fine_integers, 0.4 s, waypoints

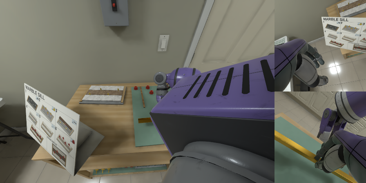R 216 -400 79, 0 0 -100, -73 68 0, 0, tips 15 41 124, 24 53 125, 6 54 125, -10 42 56. L 559 292 503, -37 21 -91, -79 44 42, 30, tips 15 -24 125, 23 -69 125, 6 -69 125, -10 -40 66. Base. Head -49 41. Camera 122 -63 549, 50 -56 -66, -75 -66 0
21595,-40027,7858,-12530,28798,-54,0,1469,4054,12394,2351,5318,12512,595,5353,12455,-987,4216,5634,55867,29236,50325,14567,-24755,-5491,2976,1519,-2438,12458,2338,-6907,12495,592,-6920,12518,-1012,-4018,6582,0,0,0,-8474,7214

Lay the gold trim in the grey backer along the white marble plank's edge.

31755,-38101,7924,-6539,30816,-179,51,1687,5912,11640,2141,4444,12201,540,4561,12024,-982,4140,5684,55838,29226,50342,14566,-24753,-5488,2969,1545,-2414,12472,2335,-6912,12493,589,-6937,12579,-1011,-4018,6591,14,12,-1,-8448,7205
